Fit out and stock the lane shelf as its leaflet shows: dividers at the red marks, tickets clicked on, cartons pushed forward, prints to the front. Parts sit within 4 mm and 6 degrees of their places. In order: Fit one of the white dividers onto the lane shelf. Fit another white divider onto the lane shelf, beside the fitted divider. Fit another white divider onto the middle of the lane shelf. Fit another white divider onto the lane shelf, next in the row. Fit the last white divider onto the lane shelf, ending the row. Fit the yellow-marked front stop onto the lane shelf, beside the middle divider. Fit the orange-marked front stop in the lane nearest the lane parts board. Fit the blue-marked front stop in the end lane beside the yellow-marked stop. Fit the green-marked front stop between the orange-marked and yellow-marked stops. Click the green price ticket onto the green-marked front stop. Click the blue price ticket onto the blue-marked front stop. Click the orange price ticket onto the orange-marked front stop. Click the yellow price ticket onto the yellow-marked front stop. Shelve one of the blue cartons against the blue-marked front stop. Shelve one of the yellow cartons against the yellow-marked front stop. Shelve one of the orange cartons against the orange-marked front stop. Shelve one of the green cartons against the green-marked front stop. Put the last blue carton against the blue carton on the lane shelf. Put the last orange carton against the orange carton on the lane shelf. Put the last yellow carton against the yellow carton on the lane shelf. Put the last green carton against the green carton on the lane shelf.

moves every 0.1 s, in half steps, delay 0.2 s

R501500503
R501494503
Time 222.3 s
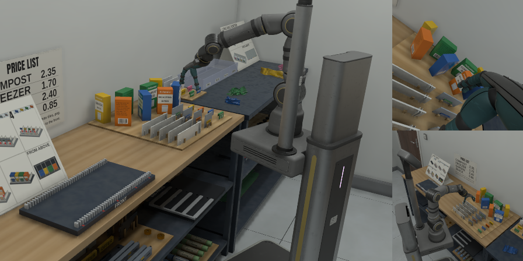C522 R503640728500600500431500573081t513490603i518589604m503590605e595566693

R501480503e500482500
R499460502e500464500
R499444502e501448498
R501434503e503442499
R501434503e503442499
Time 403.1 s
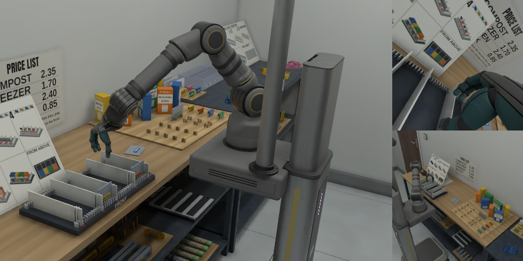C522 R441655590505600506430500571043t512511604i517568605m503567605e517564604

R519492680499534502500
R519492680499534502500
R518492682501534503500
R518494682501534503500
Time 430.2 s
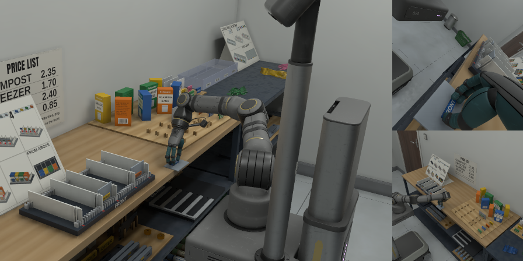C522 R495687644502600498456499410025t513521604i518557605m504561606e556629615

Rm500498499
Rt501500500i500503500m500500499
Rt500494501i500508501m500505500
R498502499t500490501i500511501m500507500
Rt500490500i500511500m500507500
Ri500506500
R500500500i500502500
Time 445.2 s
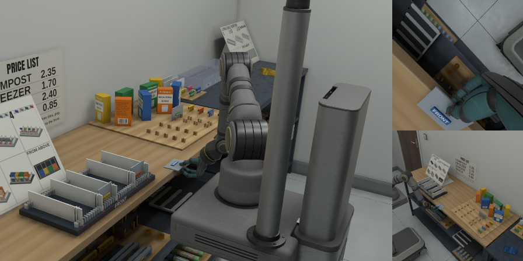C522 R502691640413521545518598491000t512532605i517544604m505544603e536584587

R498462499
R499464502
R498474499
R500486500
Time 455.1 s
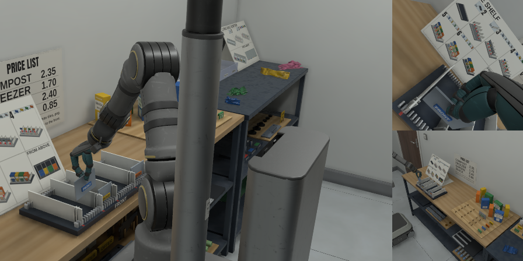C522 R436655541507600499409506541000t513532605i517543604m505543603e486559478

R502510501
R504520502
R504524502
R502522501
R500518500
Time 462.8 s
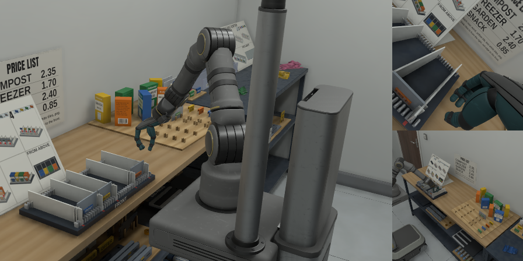C522 R473664625503600491408506540017t510523604i518552605m504553605e524564573

B503424500
B504425500
B504427500
B504430500
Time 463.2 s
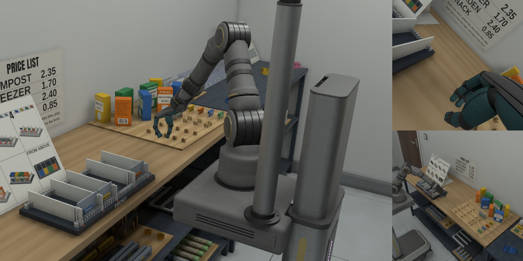C522 R486664654503600491408506540017t510523604i518552605m504553605e537564602

B503432500
B503435500
B503438500
B503442500
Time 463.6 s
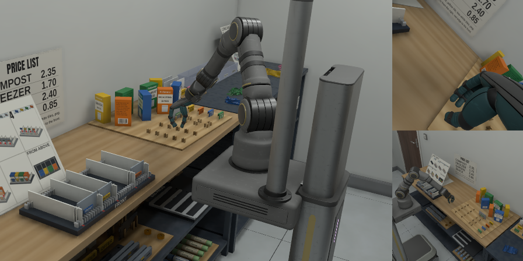C522 R497664682503600491408506540017t510523604i518552605m504553605e548564629

B502447500
B502451500
B502456500
B502461500
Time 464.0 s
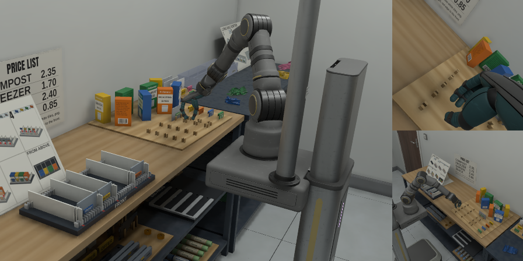C522 R507664704503600491408506540017t510523604i518552605m504553605e558564650

B502467500
B501472500
B501478500
B501484500
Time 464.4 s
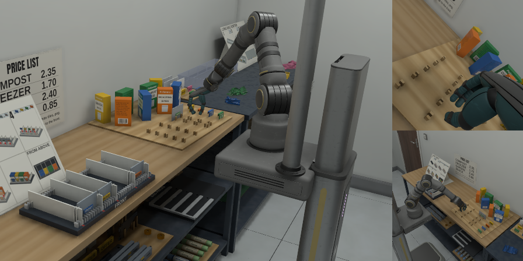C522 R513664718503600491408506540017t510523604i518552605m504553605e563564663

B500491500
hold
hold
hold
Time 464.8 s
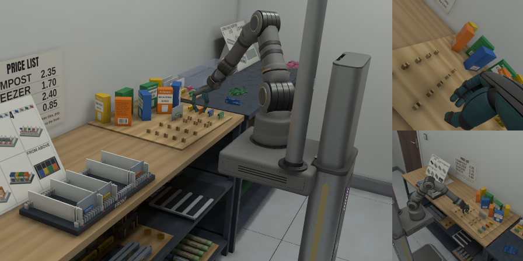C522 R516664724503600491408506540017t510523604i518552605m504553605e565564668

hold
R498500504
R489500515504500500500
R477500534508502497500
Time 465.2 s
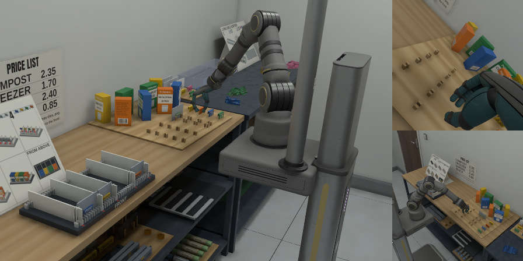C522 R516664723503600491408506540017t510523604i518552605m504553605e565564668

R455502564515504496500
R437502591522506494500
R421506614529506493500
R410508629534508491500
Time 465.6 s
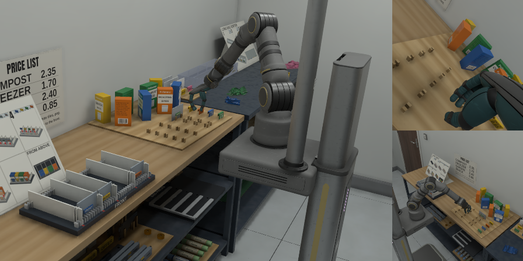C522 R510665731505600497409506541017t510523604i518552605m504553605e561567670

R407510630536508492500
R413510622534508491500
R428508597528506495500
R446506570521504496500
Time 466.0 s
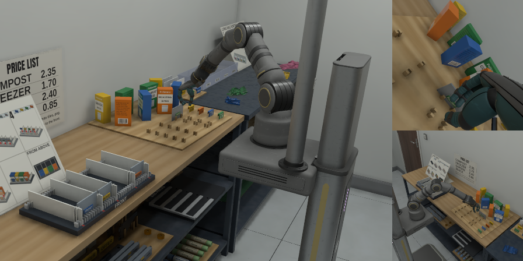C522 R497666751510599513411503546017t510523604i518552605m504553605e549579676

R467504542514502497500
hold
hold
hold
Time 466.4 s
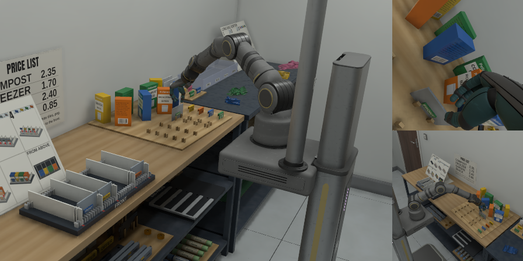C522 R491667761512597522412501547017t510523604i518552605m504553605e543587678

R499500502
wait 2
R500512500502500501500
R500526500
R500538500503500503500
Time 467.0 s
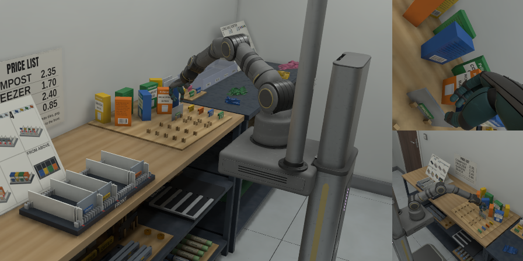C522 R491667761512597523412500547017t510523604i518552605m504553605e543588678

R501544503
R501542503
R500538500
R500526500
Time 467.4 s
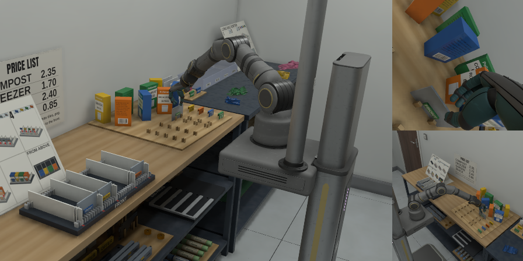C522 R491673761511596524412499547017t510523604i518552605m504553605e544591680

hold
hold
hold
hold
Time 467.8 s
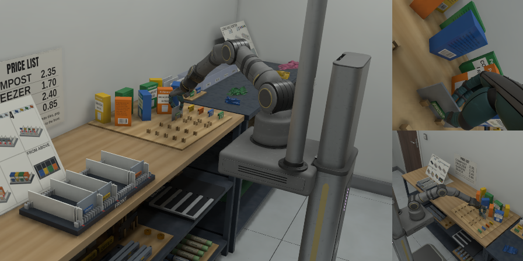C522 R491677761511596524412498547017t510523604i518552605m504553605e544593681

Rt500506500i500494500m500493500
Rt501510500i500491499m500491499
hold
hold
Rt500504500
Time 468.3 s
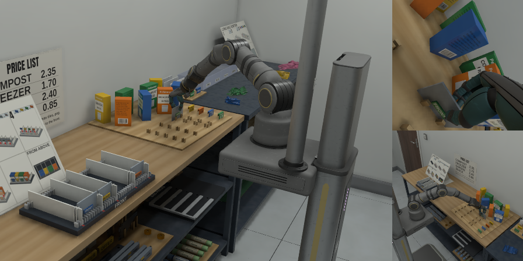C522 R491677761511596524412498547004t511529604i518546605m503546605e544593681

Rt501506499i500498499m500498499
Rt501508498i500497499m500497498
Rt501509498i500496499m500496498
Rt502510497i499495499m501495498
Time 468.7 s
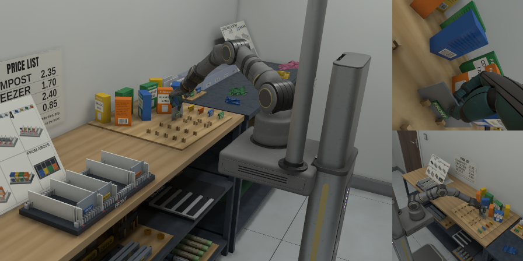C522 R491677761511596524412498547000t511532605i518545605m503545604e544593681

Rt502510496i499494498m501494497
Rt502511495i499493497m501493496
hold
hold
hold
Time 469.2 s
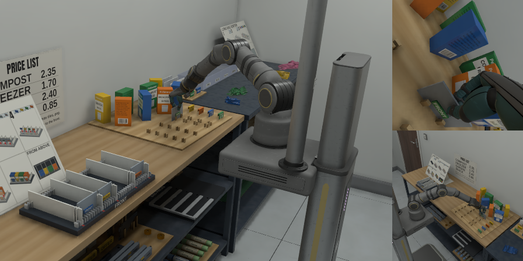C522 R491677761511596524412498547000t511532604i517543605m504544604e544593681

R500482500
R500464500
R500450500
R500448500
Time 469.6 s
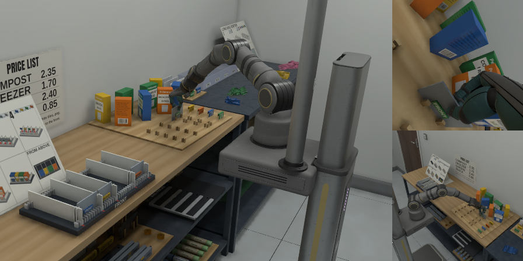C522 R491676761511596524412498547000t511532604i517543604m505543603e544591681

R500460500
hold
hold
hold
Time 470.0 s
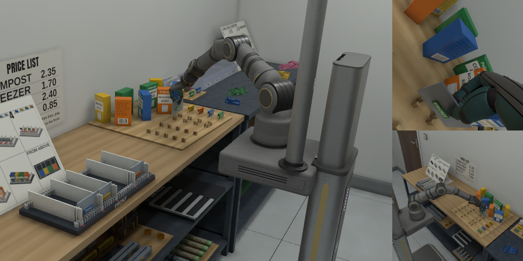C522 R491669761511596524412498547000t511532604i517543604m505543603e544588679

hold
R503486499
R504472495
R502452486
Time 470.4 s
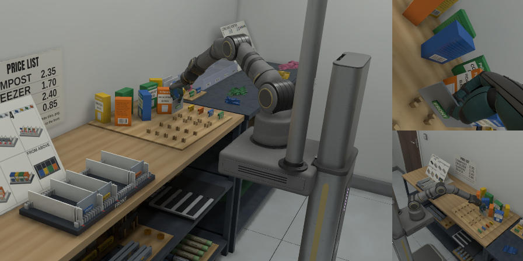C522 R491668761511596524412498547000t512532604i517543604m505543603e544588679

R493440471498498499500
R474446450494498499500
R455462433490496498500
R440478422486494496500
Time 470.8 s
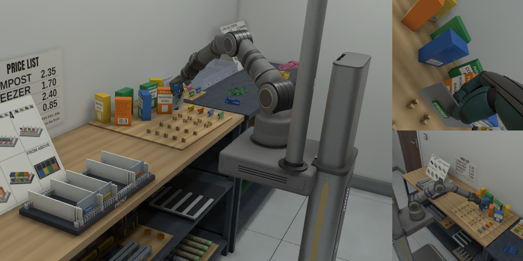C522 R490660758511597523412499547000t512532604i517543604m505543603e544582675

R432488416486494496500
R428492415486494498500
R427496412486494498500e462496457
R429496411486494496500
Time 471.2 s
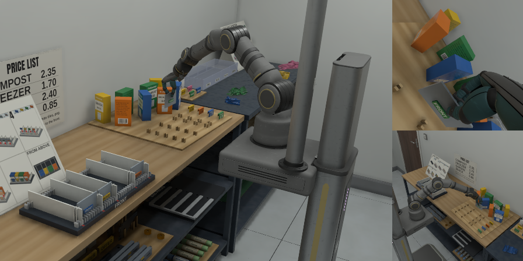C522 R480658745512598517410503544000t512532604i517543604m505543603e540579669

R430496409486494496500
R434496406488494497500
R436494405488496497500
R441496403489496495500
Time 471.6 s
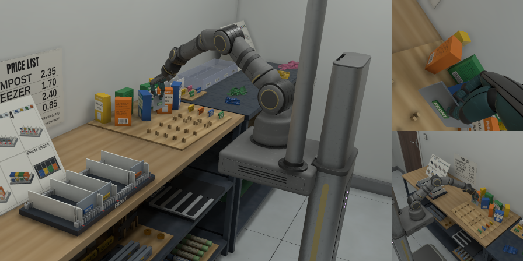C522 R469657731513599510409507541000t512532604i517543604m505543603e534579662

R444494402490496493500
R448494399490496493500
R450494398490496493500
R451494396492496494500
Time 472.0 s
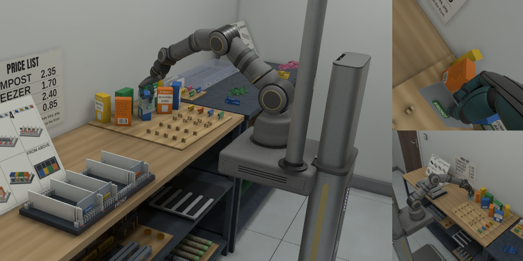C522 R460657716515599505408512538000t512532604i517543604m505543603e530578655

R456496394492498492500
R459496393492498492500
R463496393494498493500
R466496392494498493500
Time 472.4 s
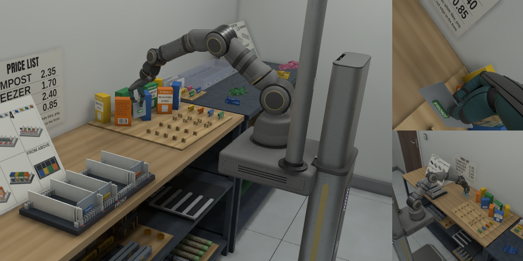C522 R453656699519598501408517536000t512532604i517543604m505543603e527577648

R469494391497500492500
R471494390497500492500
R474494389499500493500
R478494388499500493500
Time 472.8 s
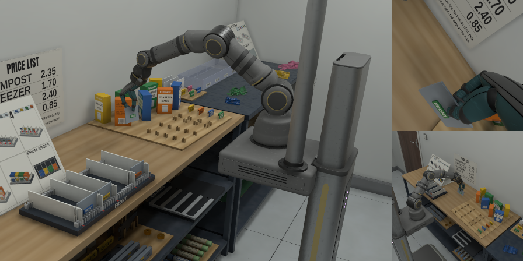C522 R447655682523597499409521535000t512532604i517543604m505543603e525577639

R481496387501500494500e495502435
R484494386501502494500
R486494385502502494500
R490494387503502497500
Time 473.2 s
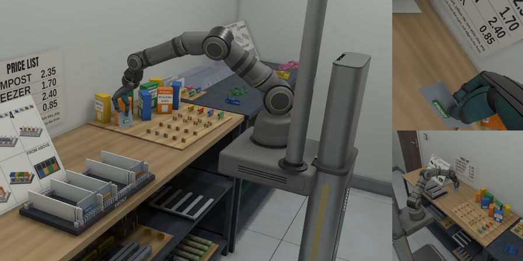C522 R444655665526597499410525536000t512532604i517543604m505543603e525577630

R494494387505502498500
R497494385505502498500
R499494386507502499500
R501494385506502501500
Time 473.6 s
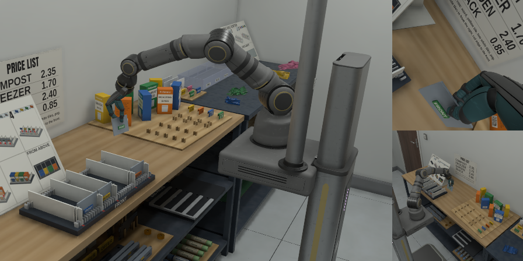C522 R443654647528596501411525537000t512532604i517543604m505543603e526576620

R505494387507502503500
R508494386507504505500
R510492385508504506500
R512492386508504508500
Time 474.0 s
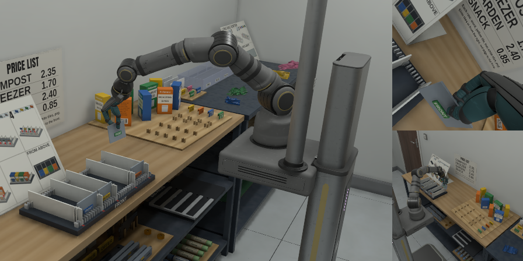C522 R443653629527596504411523540000t512532604i517543604m505543603e528577610

R516492387509502510500
R520494387508502512500
R522494388507502514500
R524492388508502517500e546512433
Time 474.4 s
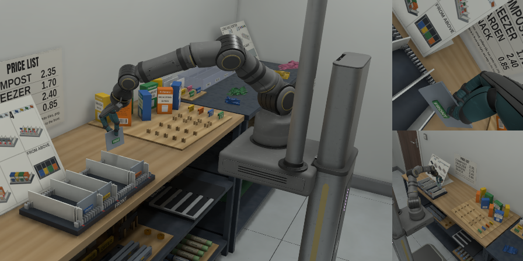C522 R445652611522597508411517542000t512532604i517543604m505543603e533577600

R526494389507502518500
R528494390507502520500
R531498393505502519500
R533514412504502517500
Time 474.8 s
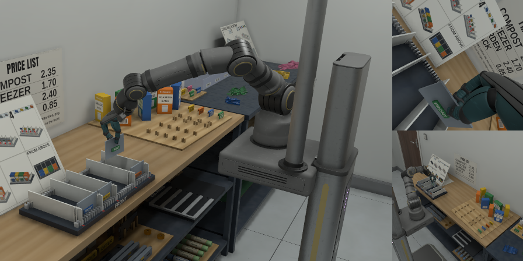C522 R448651594513598512410507544000t512532604i517543604m505543603e540579590

R535528433
R533536458
R527534477
R517522490
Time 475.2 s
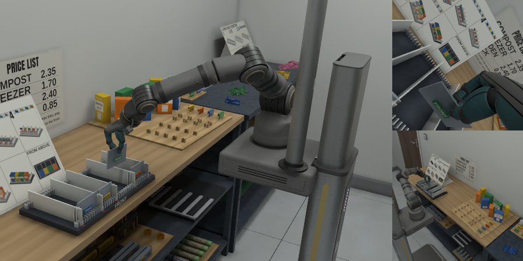C522 R453655581506599514410500544000t512532604i517543604m505543603e547582583

R510512498
hold
hold
hold
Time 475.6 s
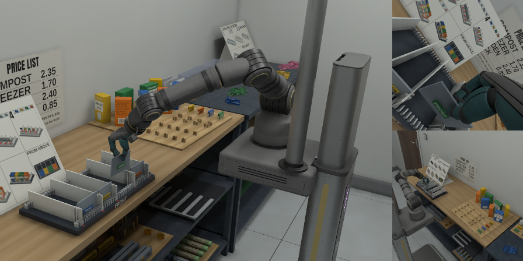C522 R455657580506599514410499544000t512532604i517543604m505543603e548582582

hold
hold
hold
R500500504
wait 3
R501506503498498499500
R503512503496496498500
R503516503
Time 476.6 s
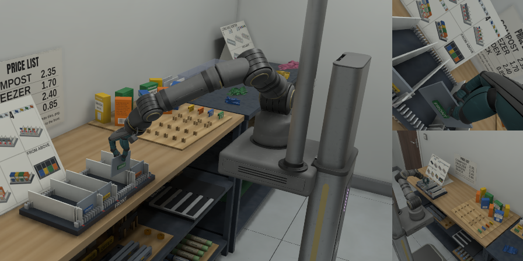C522 R455658580506599514410499544000t512532604i517543604m505543603e548582582

R503518503496496498500
R501516503
R501516503
R500510504
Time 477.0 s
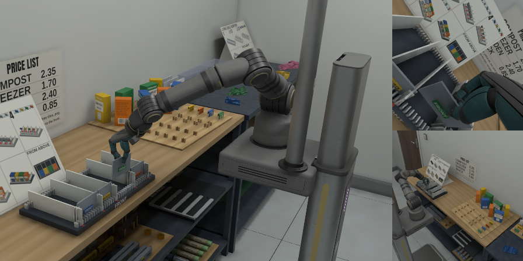C522 R455660580507599512409501543000t512532604i517543604m505543603e548582582

R501506507501500498500
R500504504503500497500
R499506502509500495500
R499506497511500494500
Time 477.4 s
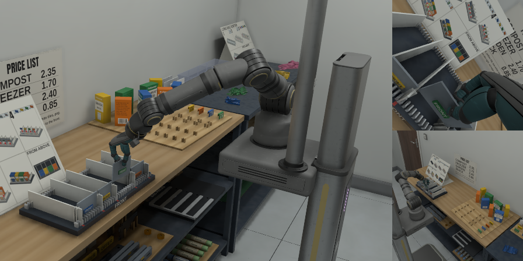C522 R456662580507599512409501542000t512532604i517543604m505543603e547583582

R497506497513500495500
R499504497
hold
R500500500503500499500
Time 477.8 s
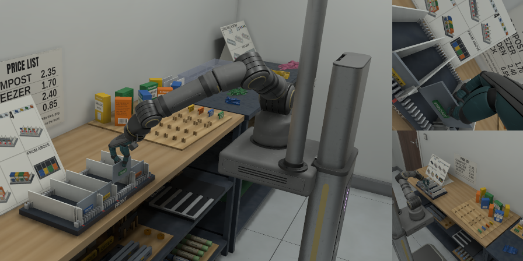C522 R456663580510598518409502542000t512532604i517543604m505543603e546586581

hold
hold
hold
R497512501
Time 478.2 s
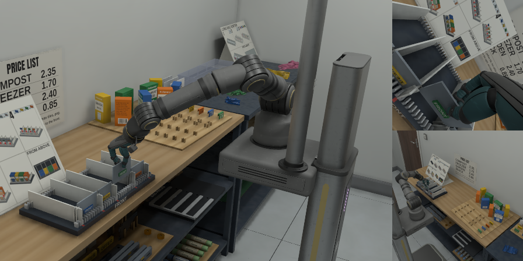C522 R456663580511597520409501542000t512532604i517543604m505543603e546586581

R498524499
R498536499
R498538499
R500540500
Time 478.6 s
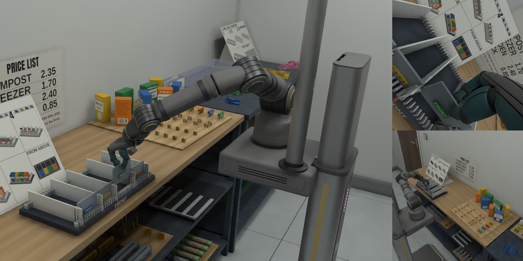C522 R455666580511597520409501542000t512532604i517543604m505543603e545588580

R499538502
R499532502
R499524502
R501516503
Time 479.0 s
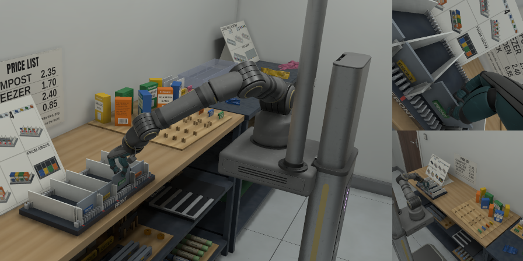C522 R455672579511597520409501542000t512532604i517543604m505543603e544591579

R501508503
hold
hold
Rt499494500i500505501m500505502
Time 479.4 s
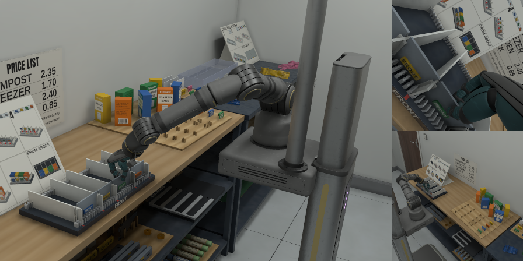C522 R455674579511597520409501542000t512532604i517543604m505543603e543592579

Rt499489499i500509502m501509503
Rt498485498i500512502m501512503
Rt499492499i500505501m500505501
Rt500501501i500498500m499498500
Rt501506501i500495499m498495499
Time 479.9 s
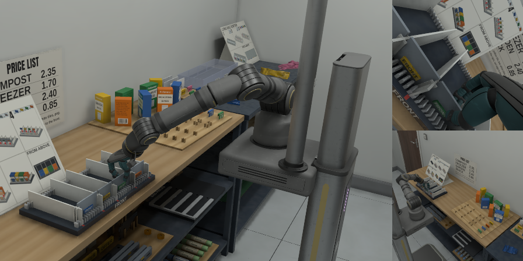C522 R455674579511597520409501542020t510521603i517553606m505553606e543592579

Rt501506501
Rt501504500
Ri501499500m500499500
hold
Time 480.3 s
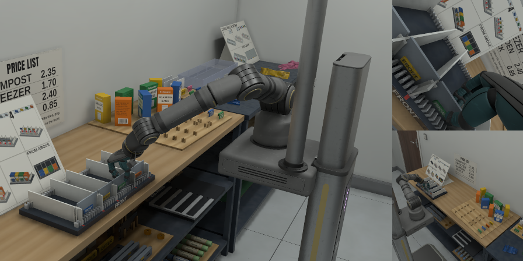C522 R455674579511597520409501542011t511525604i517549605m504549605e543592579

Rt500501500
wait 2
R499490502
R499478502
R501466503
R501458503
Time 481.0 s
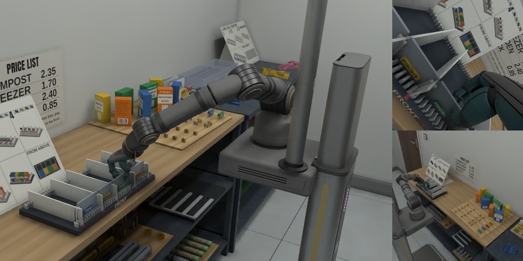C522 R455674579511597520409501542009t511527604i518548606m504548605e543592579

R501458503
R499462502
hold
R499486502
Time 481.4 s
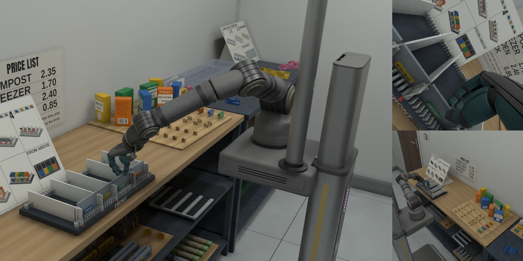C522 R455668579511597520409501542009t511527604i518548606m504548605e545588580

hold
hold
hold
hold
